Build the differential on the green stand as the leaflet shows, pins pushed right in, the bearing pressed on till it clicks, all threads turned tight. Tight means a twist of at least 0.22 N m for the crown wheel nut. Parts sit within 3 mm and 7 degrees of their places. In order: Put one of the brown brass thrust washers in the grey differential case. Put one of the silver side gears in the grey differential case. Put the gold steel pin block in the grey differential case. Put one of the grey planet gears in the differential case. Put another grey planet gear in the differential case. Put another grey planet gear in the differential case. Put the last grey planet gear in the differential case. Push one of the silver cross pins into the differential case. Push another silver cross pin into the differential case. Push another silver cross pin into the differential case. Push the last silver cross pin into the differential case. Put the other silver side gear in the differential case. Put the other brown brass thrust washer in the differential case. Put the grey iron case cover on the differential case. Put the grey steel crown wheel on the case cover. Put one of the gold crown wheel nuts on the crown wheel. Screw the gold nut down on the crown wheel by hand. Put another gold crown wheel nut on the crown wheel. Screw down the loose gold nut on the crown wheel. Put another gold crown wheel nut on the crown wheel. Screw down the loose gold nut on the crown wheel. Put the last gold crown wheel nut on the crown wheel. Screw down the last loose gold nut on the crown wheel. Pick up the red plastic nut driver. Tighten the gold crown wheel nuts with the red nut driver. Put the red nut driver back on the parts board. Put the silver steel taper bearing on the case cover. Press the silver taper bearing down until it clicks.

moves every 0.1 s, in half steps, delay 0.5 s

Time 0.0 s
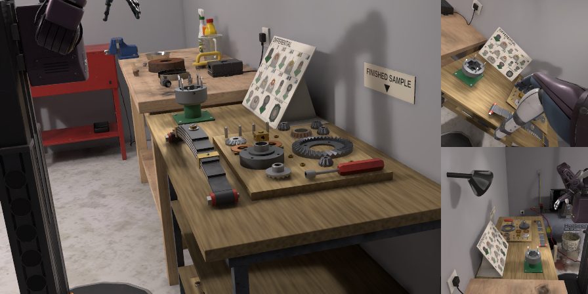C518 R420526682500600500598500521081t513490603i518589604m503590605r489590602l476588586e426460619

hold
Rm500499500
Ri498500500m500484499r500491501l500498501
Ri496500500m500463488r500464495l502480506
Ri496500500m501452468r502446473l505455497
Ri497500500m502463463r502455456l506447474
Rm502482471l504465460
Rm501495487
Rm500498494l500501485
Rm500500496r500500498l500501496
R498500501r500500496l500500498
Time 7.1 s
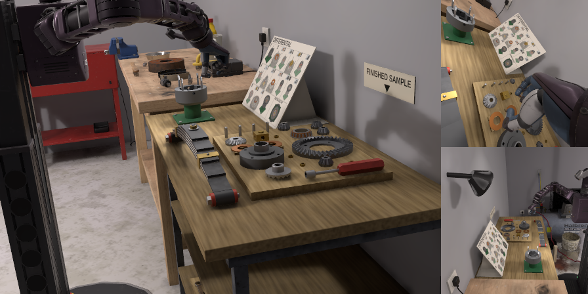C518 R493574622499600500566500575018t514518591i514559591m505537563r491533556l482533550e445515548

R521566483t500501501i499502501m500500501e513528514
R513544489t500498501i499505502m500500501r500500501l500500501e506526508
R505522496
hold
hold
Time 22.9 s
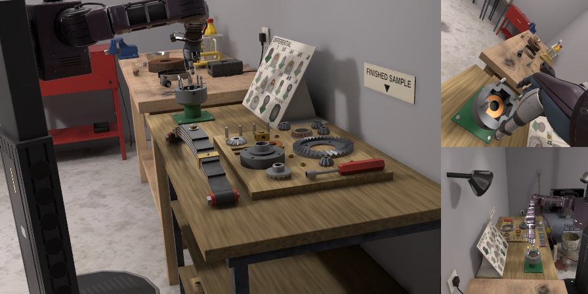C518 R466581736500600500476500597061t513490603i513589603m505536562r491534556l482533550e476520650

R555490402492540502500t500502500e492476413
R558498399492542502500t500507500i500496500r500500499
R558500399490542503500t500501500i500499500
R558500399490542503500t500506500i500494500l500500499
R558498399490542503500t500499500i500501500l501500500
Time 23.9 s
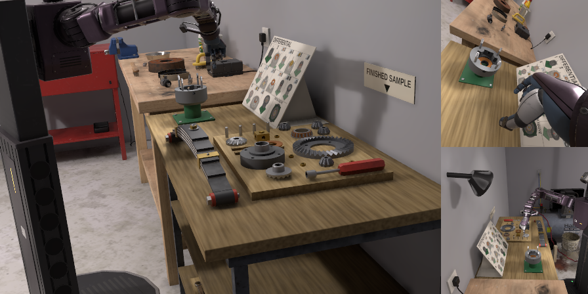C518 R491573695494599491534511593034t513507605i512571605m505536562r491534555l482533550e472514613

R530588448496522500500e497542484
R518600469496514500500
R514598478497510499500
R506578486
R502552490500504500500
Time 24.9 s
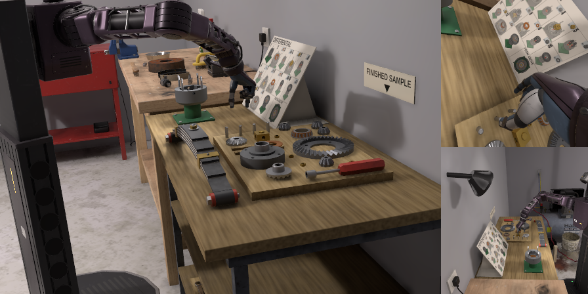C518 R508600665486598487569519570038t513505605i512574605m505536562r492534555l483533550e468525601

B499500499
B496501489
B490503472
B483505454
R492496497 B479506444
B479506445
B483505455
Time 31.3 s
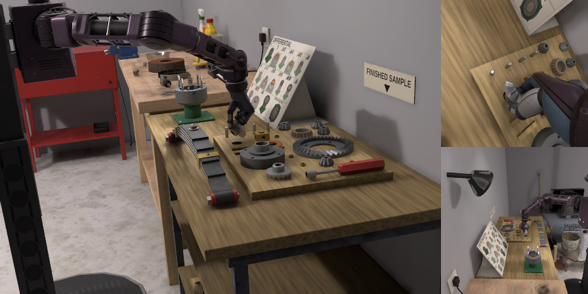C518 R501607638456585471571553546000t514535601i514549604m506537553r492535548l482535543e456530601

R477404553503506496500e497452508
R469424575504506494500e501458520
R462456592503508492500e505466533
R460478601505510491500
R458492607505510491500
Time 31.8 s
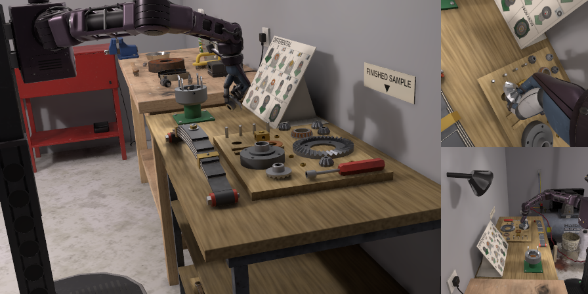C518 R499586643457586472573551545000t514535602i514548604m506537553r491536547l482535542e455519599

R456496608505510491500
R455498606504510489500e511484568
R455498606506510488500e507482574
R456496608506510490500e504486578
R455496606505510491500t502511496e500492584
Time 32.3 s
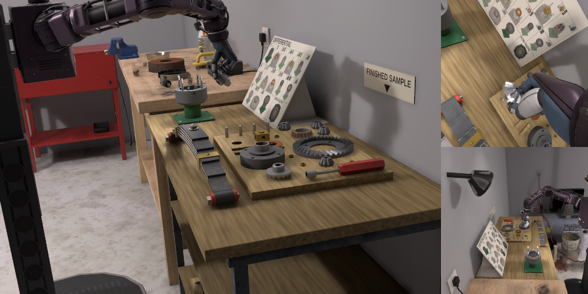C518 R492575664461589477579545542000t514535602i514548604m506537553r491536547l482535542e456512605

R456496608505512491500e496492588
R458498607506512488500e491494591
R457496605506510488500e485496594
R455496606506510488500e479500594
R455498606505510491500e472506600
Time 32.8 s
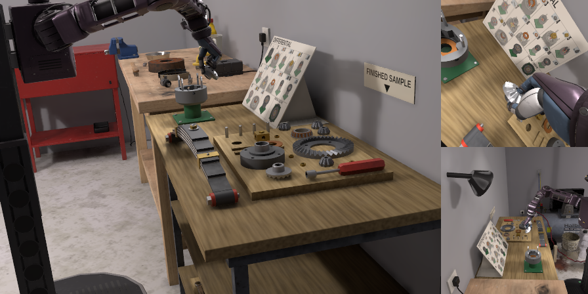C518 R480575694467593484586536535000t514535602i514548604m506537553r491536547l482535542e458508628

R456506603505510491500e467512598
R461518594505508491500e467524589
R465530584505508491500e473546573
R475530559503506492500e483554548
R484524536504504494500e491546531
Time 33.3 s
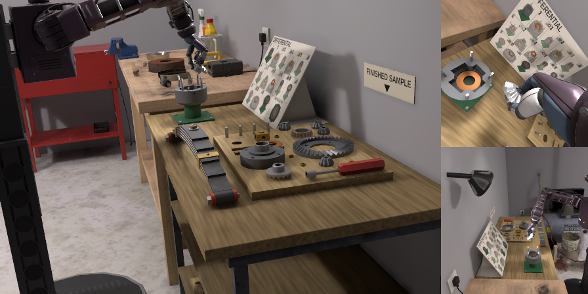C518 R470576721474596491592528528000t514535602i514548604m506537553r491536547l482535542e454507653

R494512516
R495502504
hold
hold
hold
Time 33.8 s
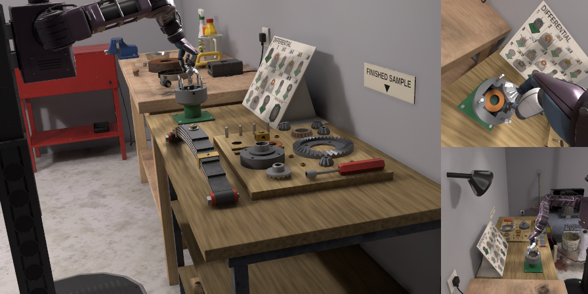C518 R462582740479598495595521523000t514535602i514548604m506537553r491536547l482535542e448518670

hold
R499498498
hold
hold
hold
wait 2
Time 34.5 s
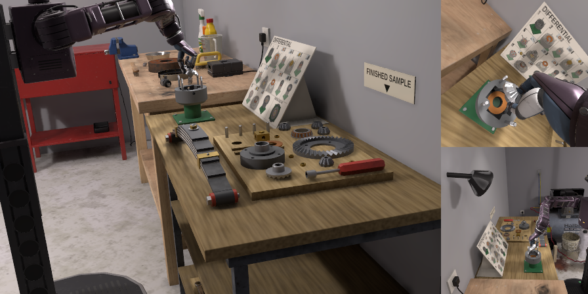C518 R462583741480598495595521523000t514535602i514548604m506537553r491536547l482535542e447518671

hold
R497514499498500501500e502520504
R495532498499500503500e506542499
R495548498500500504500e506552499
R497550499500500504500e504554500
R497542499499500503500
R497534499499500503500t503511495i502487494e499548503
R498526501
R502526499499500503500
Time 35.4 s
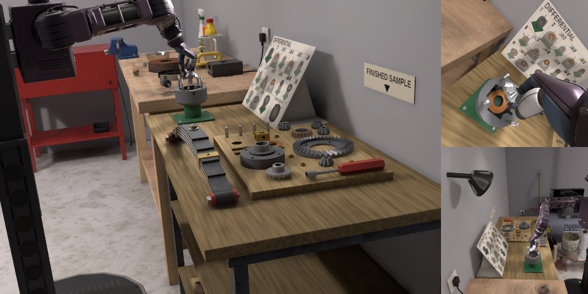C518 R462588740478597495595522523000t514535602i514548604m506537553r491536547l482535542e448525670

R503518501
R500512500499500503500t501508497i501490496
R496506500498500505500t500503499i500497499
R492500502498500510500t500499500i500501500
R492496502497500517500t500498500i500502500
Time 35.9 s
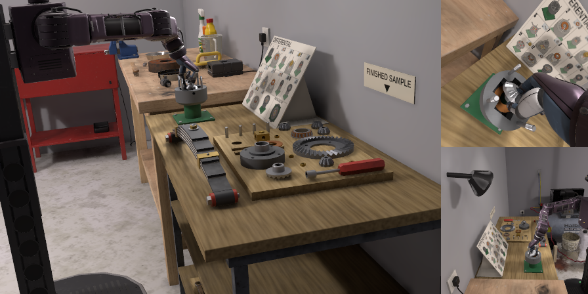C518 R462598740475597494594525522000t515535602i514549604m506537553r491536547l482535542e448536671

R496494502495500522500t500499500i501500500
R500494500496500520500t500498500i500501500
R500492500498500514500t500494501i500503500m500500501r500500501l500500501
R500492500t499490502i499506500m500499505r500500503l500499503
R500492500t499488502i499506500m500500505r500499503l501497503
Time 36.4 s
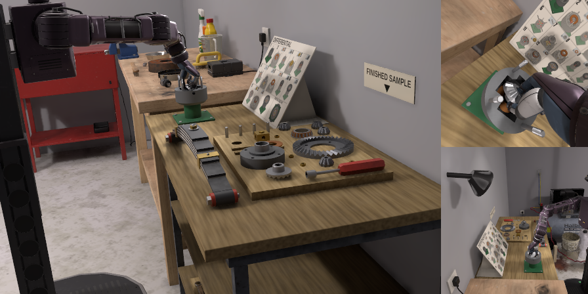C518 R461600741471595492593530522000t515534602i514550604m506537553r491536547l482535542e447537672

R502494499499500498500t498489501i499505500m500500505r500498506l500499503
R502494499500500496500t498498501i499501500m500500506r500498506l501499505
R497498499501500493500t499508499i500493499m500499504
R495502498502500490500t500516497i501487497m500500499r500501499l501500501
R493504499503500488500t502520494i502482495m500500497r500500497l501500498
